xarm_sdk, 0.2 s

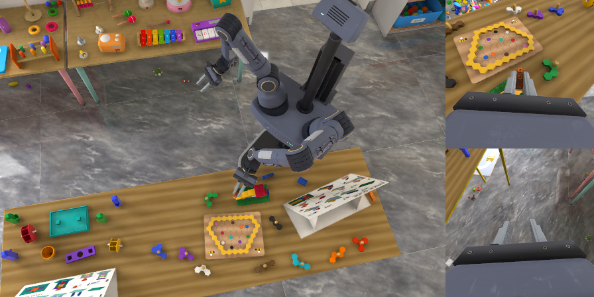R 216 -505 945, 66 -30 -68, -42 -91 0, 42. L 534 4 860, 74 10 -67, 14 -99 0, 14. Base. Camera 1012 249 2579, -33 -24 -91, -64 77 2
right.set_servo_cartesian([215.8, -505.2, 944.9, -179.7, -46.9, -24.8])
right.set_gripper_position(328)
left.set_servo_cartesian([533.7, 3.7, 860.4, 179.7, -48.2, 8.2])
left.set_gripper_position(111)
base.move(0.0, 0.0, 0.0)

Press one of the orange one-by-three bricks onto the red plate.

right.set_servo_cartesian([215.8, -505.2, 944.8, -179.9, -46.9, -24.8])
left.set_servo_cartesian([520.6, 20.8, 866.6, 179.8, -48.1, -0.9])
left.set_gripper_position(0)
base.move(-0.1, 0.2, 0.0)
